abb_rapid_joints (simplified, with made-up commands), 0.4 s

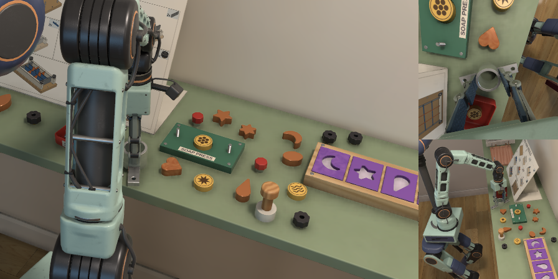R joints -25 9 3 115 -1 56 82, 386 184 968, 0 0 -100, -81 -58 0, 53. Torso joints 293. Camera -412 -400 1794, 70 36 -62, 51 -85 9
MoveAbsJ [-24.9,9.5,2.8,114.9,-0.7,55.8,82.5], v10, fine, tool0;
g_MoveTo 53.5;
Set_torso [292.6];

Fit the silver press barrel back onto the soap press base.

MoveAbsJ [-24.2,7.9,2.8,111.9,-0.6,60.4,79.7], v80, fine, tool0;
g_MoveTo 44.1;
